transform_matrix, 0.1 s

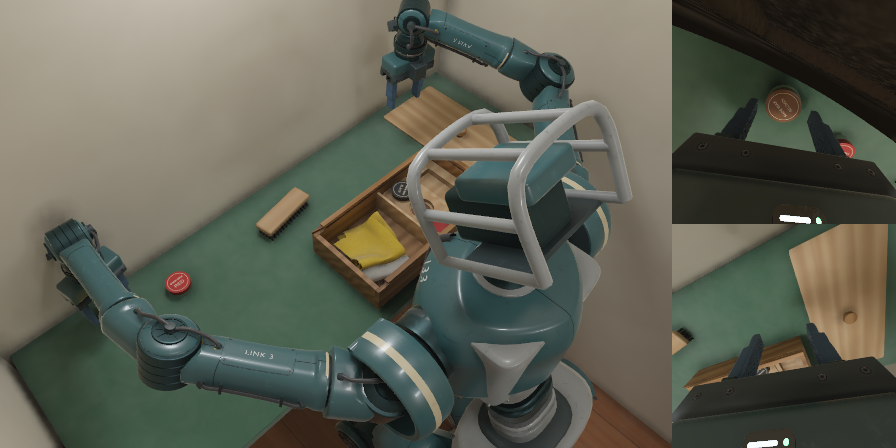R 499 -316 163, 2 1 -100, -18 -98 -1, 61. L 582 438 42, 0 2 -100, 20 -98 -2, 70. Base. Camera -132 481 1013, 45 -41 -80, -69 -72 -2
right matrix: 0.984 -0.176 0.015 0.499 -0.177 -0.984 0.008 -0.316 0.014 -0.010 -1.000 0.163; gripper: 0.061
left matrix: 0.980 0.196 -0.005 0.582 0.197 -0.980 0.015 0.438 -0.002 -0.016 -1.000 0.042; gripper: 0.070
base: 0.000 0.000 0.000

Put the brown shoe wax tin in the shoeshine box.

right matrix: 0.984 -0.177 0.015 0.499 -0.177 -0.984 0.008 -0.316 0.014 -0.010 -1.000 0.163
left matrix: 0.981 0.196 -0.004 0.584 0.196 -0.980 0.015 0.439 -0.001 -0.015 -1.000 0.037; gripper: 0.067
